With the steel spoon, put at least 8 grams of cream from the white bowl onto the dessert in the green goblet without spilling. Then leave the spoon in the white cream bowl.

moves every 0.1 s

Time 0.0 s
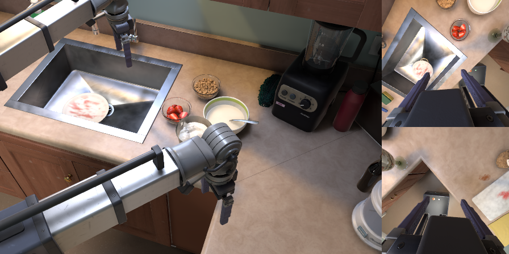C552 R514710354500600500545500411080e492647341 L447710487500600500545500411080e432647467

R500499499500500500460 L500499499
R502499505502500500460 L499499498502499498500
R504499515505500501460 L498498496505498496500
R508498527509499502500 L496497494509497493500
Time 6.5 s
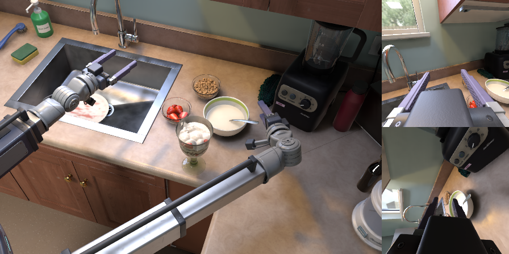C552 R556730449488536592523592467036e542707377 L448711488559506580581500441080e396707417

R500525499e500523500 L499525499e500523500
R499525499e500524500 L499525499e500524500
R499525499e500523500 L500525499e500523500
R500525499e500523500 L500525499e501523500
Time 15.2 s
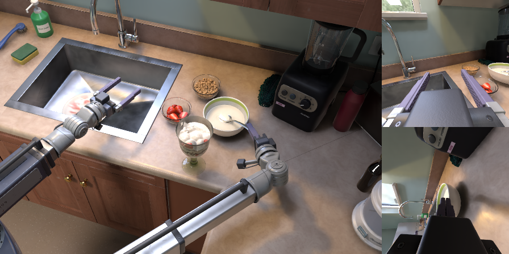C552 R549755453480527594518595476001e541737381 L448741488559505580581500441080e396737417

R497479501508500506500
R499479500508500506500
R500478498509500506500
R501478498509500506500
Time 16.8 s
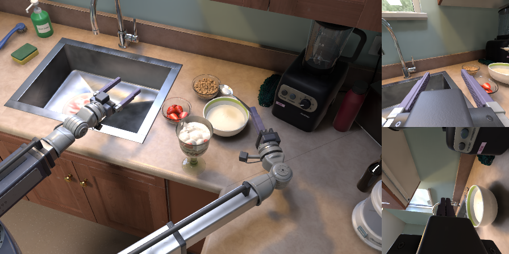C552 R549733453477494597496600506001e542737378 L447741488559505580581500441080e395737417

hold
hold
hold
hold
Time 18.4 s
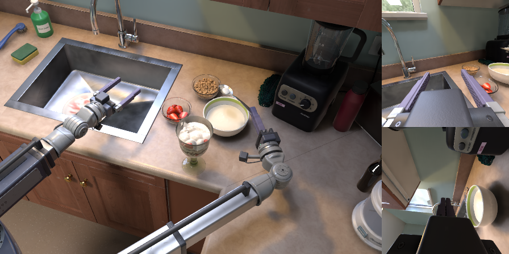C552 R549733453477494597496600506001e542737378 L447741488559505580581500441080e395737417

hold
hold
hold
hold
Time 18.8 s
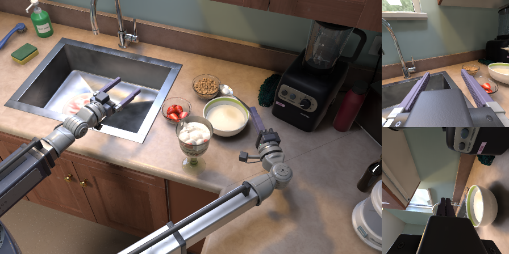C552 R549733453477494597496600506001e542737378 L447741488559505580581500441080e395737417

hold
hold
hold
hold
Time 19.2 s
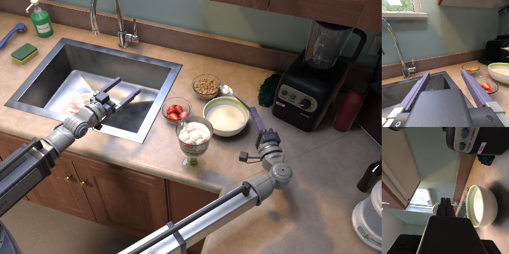C552 R549733453477494597496600506001e542737378 L447741488559505580581500441080e395737417

hold
hold
hold
hold
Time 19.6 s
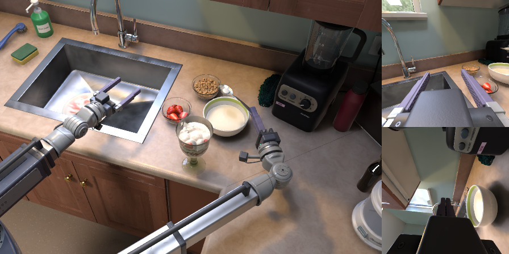C552 R549733453477494597496600506001e542737378 L447741488559505580581500441080e395737417

hold
hold
hold
hold
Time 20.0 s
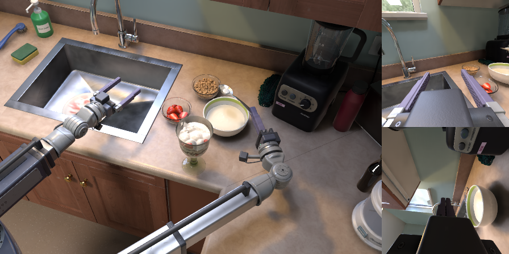C552 R549733453477494597496600506001e542737378 L447741488559505580581500441080e395737417

hold
hold
hold
hold
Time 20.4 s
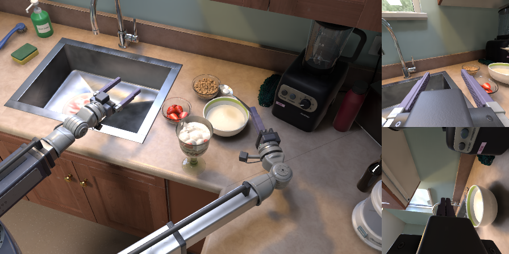C552 R549733453477494597496600506001e542737378 L447741488559505580581500441080e395737417

hold
hold
hold
hold
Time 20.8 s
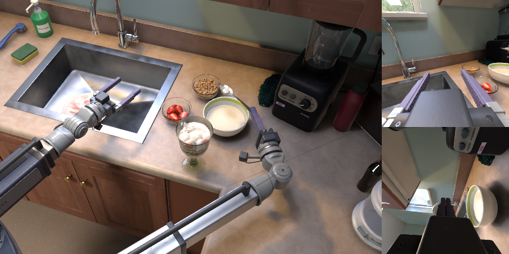C552 R549733453477494597496600506001e542737378 L447741488559505580581500441080e395737417

hold
hold
hold
hold
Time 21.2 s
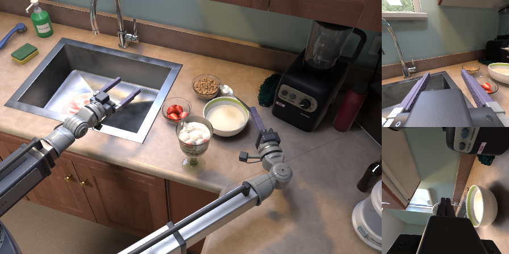C552 R549733453477494597496600506001e542737378 L447741488559505580581500441080e395737417

hold
hold
hold
hold
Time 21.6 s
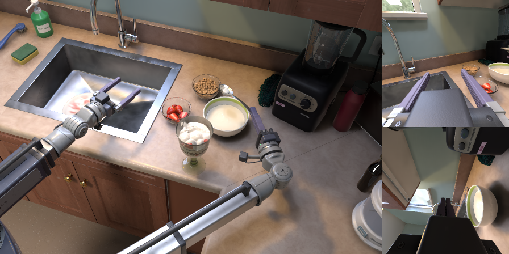C552 R549733453477494597496600506001e542737378 L447741488559505580581500441080e395737417

hold
hold
hold
hold
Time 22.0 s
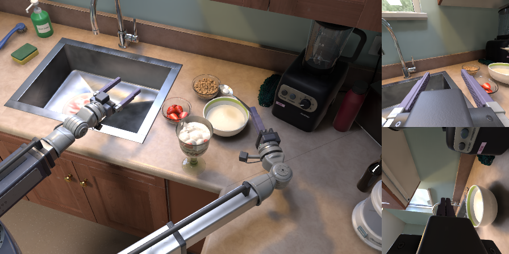C552 R549733453477494597496600506001e542737378 L447741488559505580581500441080e395737417

hold
hold
hold
hold
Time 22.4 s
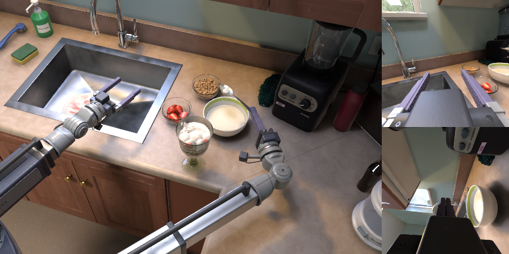C552 R549733453477494597496600506001e542737378 L447741488559505580581500441080e395737417

hold
hold
hold
hold
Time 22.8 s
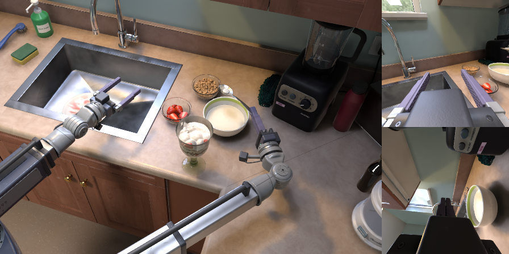C552 R549733453477494597496600506001e542737378 L447741488559505580581500441080e395737417

hold
hold
hold
hold
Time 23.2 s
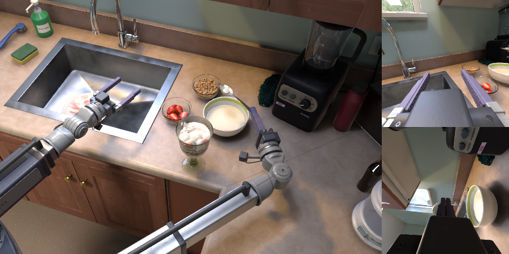C552 R549733453477494597496600506001e542737378 L447741488559505580581500441080e395737417

hold
hold
hold
hold
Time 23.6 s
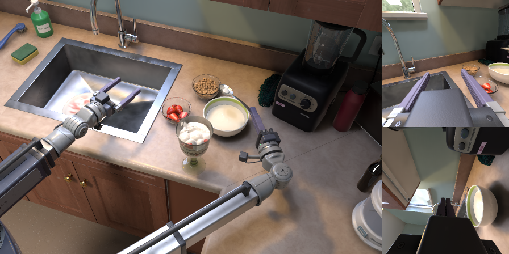C552 R549733453477494597496600506001e542737378 L447741488559505580581500441080e395737417

hold
hold
hold
hold
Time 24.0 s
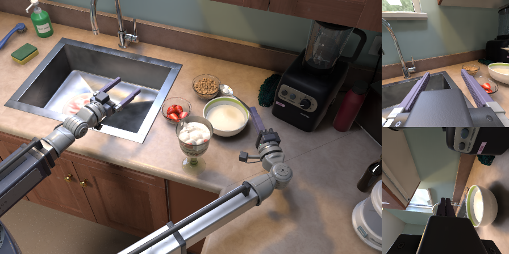C552 R549733453477494597496600506001e542737378 L447741488559505580581500441080e395737417

hold
hold
hold
hold
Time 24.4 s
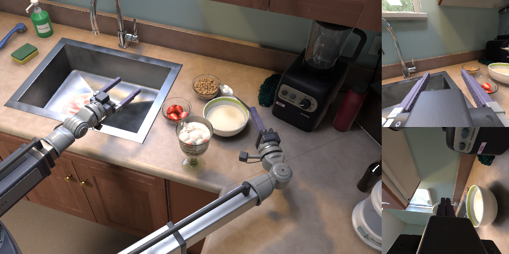C552 R549733453477494597496600506001e542737378 L447741488559505580581500441080e395737417

hold
hold
hold
hold
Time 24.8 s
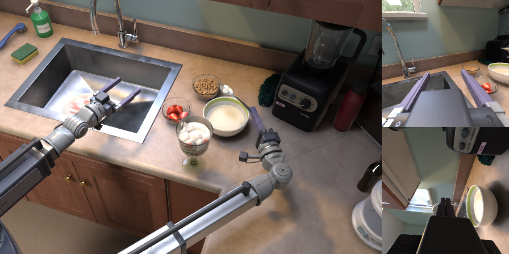C552 R549733453477494597496600506001e542737378 L447741488559505580581500441080e395737417

hold
hold
hold
R500497499
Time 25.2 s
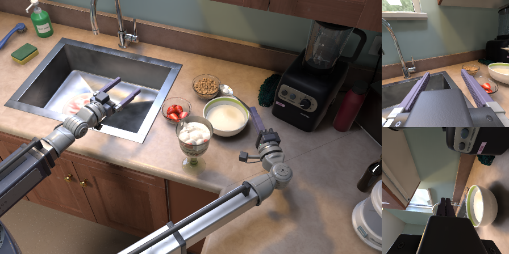C552 R549733453477494597496600506001e542737378 L447741488559505580581500441080e395737417

R499496498501500501500
R497494495502500502500
R495492491503500502500
R492490485504500502500
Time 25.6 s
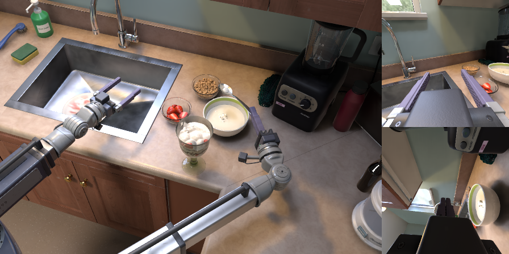C552 R549732452477492597494600507001e541737377 L447741488559505580581500441080e395737417

R488489479505500503500
R485489474504500503500
R483490472504500503500
R483493471
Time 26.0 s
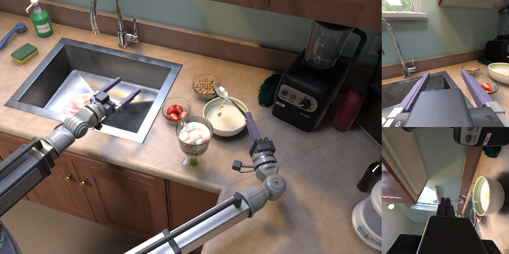C552 R543728442478485596490599513001e535737368 L447741488559505580581500441080e395737417

R483495470502499501500
R484496470
R483497470501500501500
R483498470
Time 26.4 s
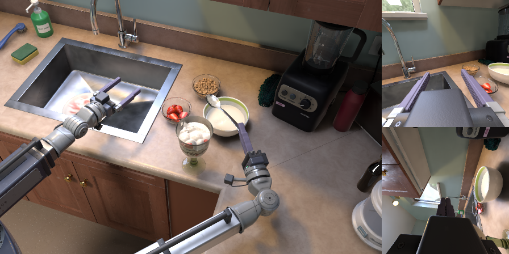C552 R536727430478483596489598515001e528737357 L447741488559505580581500441080e395737417

R483499470
R483499470
R483499471
R485499472
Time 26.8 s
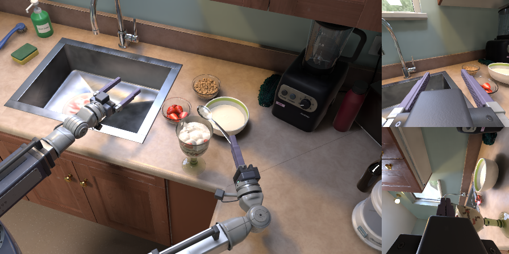C552 R529727418478483596489598515001e521737346 L447741488559505580581500441080e395737417

R486499475
R488499479
R490499484
R494499489
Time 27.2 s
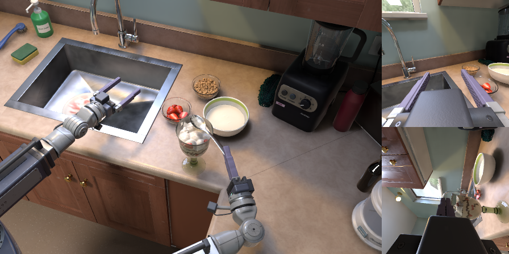C552 R524727409478483596489598515001e515737338 L447740488559505580581500441080e395737417

R496499493
R498498496501500498500
R499497498502500496500
R499496499504501492500
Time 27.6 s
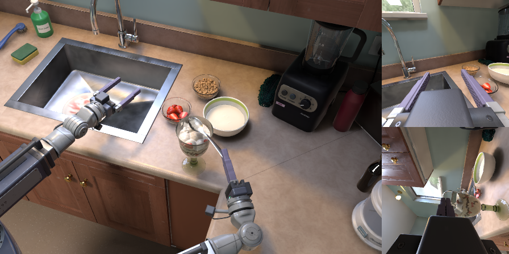C552 R523727407478483596491598516001e514737336 L447740488559505580581500441080e395737417

R499495499505502489500
R498494499506502486500
R498493498507502484500
R498493498508503483500
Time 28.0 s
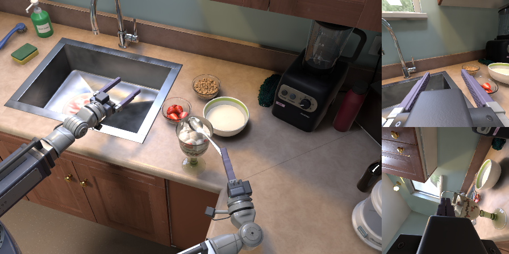C552 R523725407477480595510597523001e514737337 L447741488559505580581500441080e395737417

R497493497508503483500
R497493497508503483500
R497493497508502483500
R496494498508502483500
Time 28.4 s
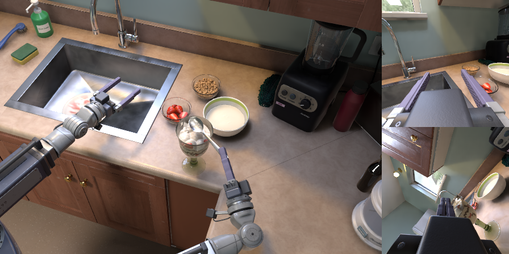C552 R522723406476476594532590531001e514737337 L447740488559505580581500441080e395737417

R496494498508503483500
R495495497508503483500
R495495497507503483500
R495495497507503483500
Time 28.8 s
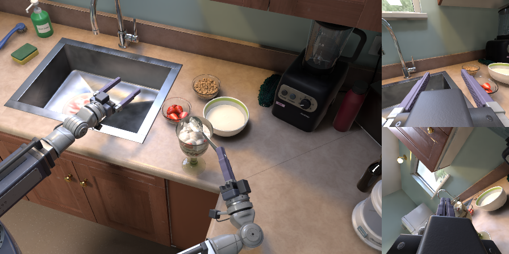C552 R520721405473473592557573538001e514737337 L447740488559505580581500441080e395737417

R495495497508502483500
R494496497508502483500
R494497497507503484500
R495497497506502486500
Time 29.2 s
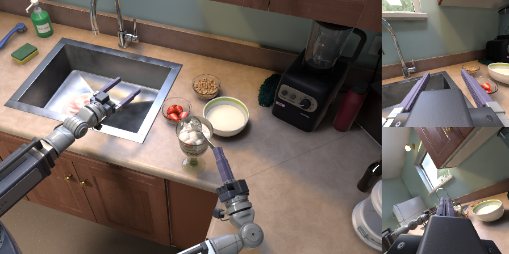C552 R518719404469471591573553542001e514737337 L447741488559505580581500441080e395737417

R496498498505501490500
R499498499503501495500
R499499499
hold
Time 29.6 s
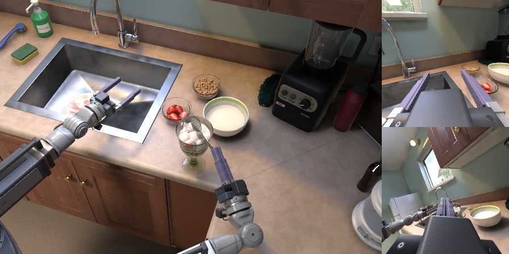C552 R517719403468470590579544543001e514737337 L447741488559505580581500441080e395737417

hold
hold
R501499500500499502500
R502499500499498505500
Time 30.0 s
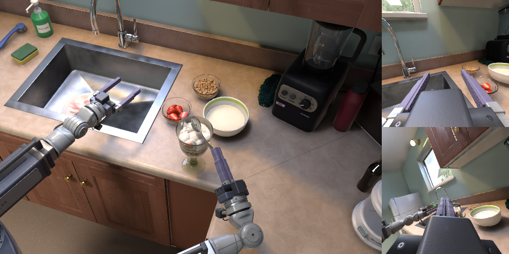C552 R517719403468471590578545543001e514737337 L447740488559505580581500441080e395737417

R503499501497498510500
R504499501495498515500
R505500502494497517500
R506500502494497518500
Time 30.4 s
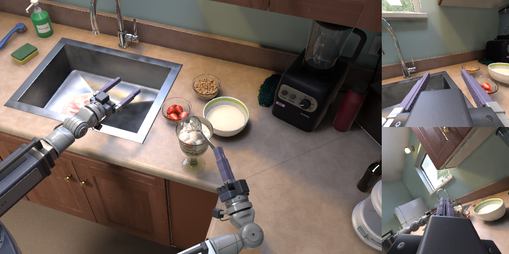C552 R518719404470471591569559542001e515737337 L447740488559505580581500441080e395737417

R506501503494497518500
R506501504494497518500
R507502507494497518500
R508502509493497518500
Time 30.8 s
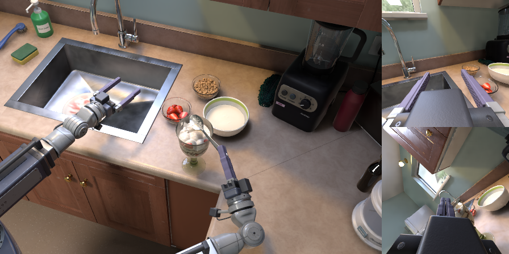C552 R522720406473472592547580538001e515737338 L447740488559505580581500441080e395737417

R509503511493497518500
R511503513493497518500
R512504515493497518500
R514504518493497518500
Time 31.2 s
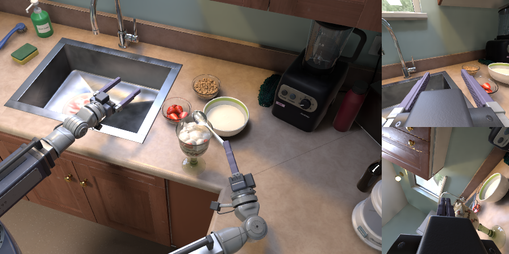C552 R526722411476475594523592531001e518737342 L447741488559505580581500441080e395737417

R516505522493497518500
R518505526493497518500
R522506533493497517500
R526507539493497515500
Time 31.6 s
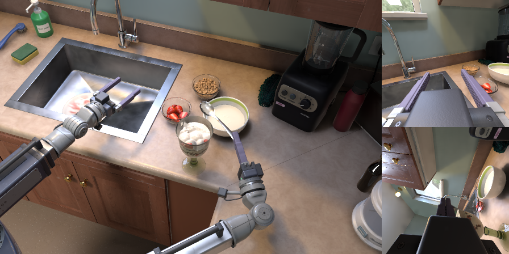C552 R533724422477479595498598521001e525737351 L447740488559505580581500441080e395737417

R529509543493498508500
R529513545493499502500
R528519543492500496500
R526526540489501492500
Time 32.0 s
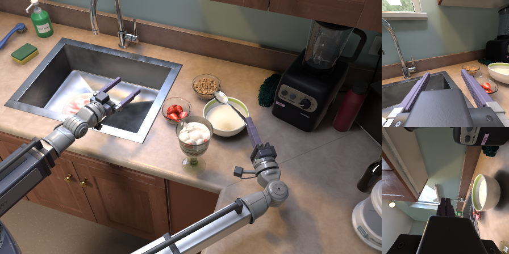C552 R545730440477488596492599510001e538737367 L447741488559505580581500441080e395737417

R520533532487501489500
R512536522485500488500
R504538512485500488500
R499537507485501488500
